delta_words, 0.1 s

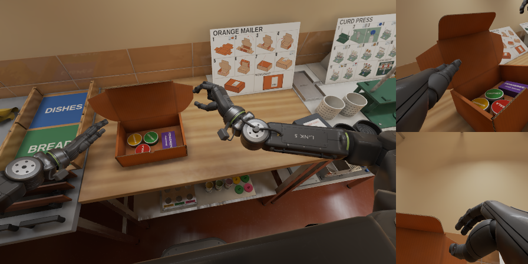R -1 373 399, -78 44 45, 0 -72 70, 23, tips 13 22 104, 20 57 105, 5 57 105, -9 34 55, -18 33 49. L -312 515 309, 55 79 28, -10 40 -91, 25, tips 48 -87 62, 22 -120 81, 4 -129 86, -15 -121 82, -33 -103 72. Base. Head -10 54. Camera 623, 0 81 59, 100 0 0

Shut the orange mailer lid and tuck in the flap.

R down 7 away 2 tipnear 11 tipleft 7 open 1t500500500i500500500m500500500r500500500l501500500 L left 5 up 20 away 9 tipnear 5 ccw 6 tipright 12 close 1t499499500i500500501m500501501r500500500l499500499 B500500500
